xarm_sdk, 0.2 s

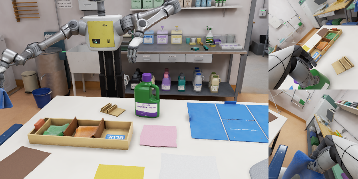R 765 -526 217, 12 -5 -99, 90 -41 13, 4, tips 16 34 136, 21 54 136, 6 54 136, -11 52 132. L 545 322 349, 0 -1 -100, -95 31 0, 30, tips 15 -28 134, 24 -73 136, 6 -74 135, -11 -74 131. Base. Camera 1940 532 746, -91 -14 -40, -13 99 -4
right.set_servo_cartesian([765.3, -526.0, 216.8, 172.6, 0.0, 65.4])
right.set_gripper_position(33)
right.move_thumb(15.7, 34.2, 135.6)
right.move_index(20.6, 54.4, 135.6)
right.move_middle(5.6, 54.5, 136.2)
right.move_ring(-11.5, 51.7, 131.8)
left.set_servo_cartesian([545.3, 321.9, 348.8, -179.8, -0.3, -108.1])
left.set_gripper_position(244)
left.move_thumb(14.8, -27.7, 134.4)
left.move_index(24.4, -73.2, 135.8)
left.move_middle(6.3, -74.2, 135.2)
left.move_ring(-11.3, -73.8, 130.9)
base.move(0.0, 0.0, 0.0)

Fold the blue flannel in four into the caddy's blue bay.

right.set_servo_cartesian([778.8, -559.6, 216.7, 172.2, 0.0, 57.1])
right.set_gripper_position(0)
right.move_thumb(18.7, 62.2, 125.5)
right.move_index(21.0, 39.4, 129.4)
right.move_middle(5.8, 46.3, 131.9)
right.move_ring(-11.5, 52.3, 131.5)
left.set_servo_cartesian([544.0, 333.6, 359.0, -179.9, -0.2, -106.1])
left.move_thumb(15.1, -27.2, 134.3)
left.move_middle(6.4, -74.7, 135.3)
base.move(0.0, -0.1, 0.0)
